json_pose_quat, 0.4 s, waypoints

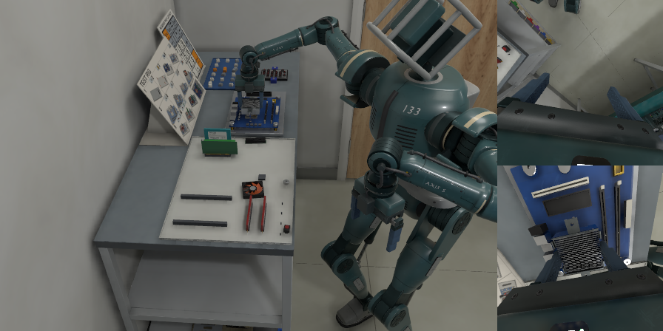R 225 -633 936, -1 0 -100, -82 57 1, 69. L 413 262 1115, 0 0 -100, 0 100 0, 110. Base. Camera 1015 811 1916, -37 -70 -62, -87 50 -4
{"right": {"position": [0.225, -0.633, 0.936], "rotation": [0.004, 0.464, -0.886, -0.001], "gripper": 0.069}, "left": {"position": [0.413, 0.262, 1.115], "rotation": [0.000, 0.000, -1.000, 0.000], "gripper": 0.110}, "base": [0.000, 0.000, 0.000]}

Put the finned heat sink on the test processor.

{"right": {"position": [0.225, -0.633, 0.929], "rotation": [0.002, 0.460, -0.888, 0.002], "gripper": 0.060}}
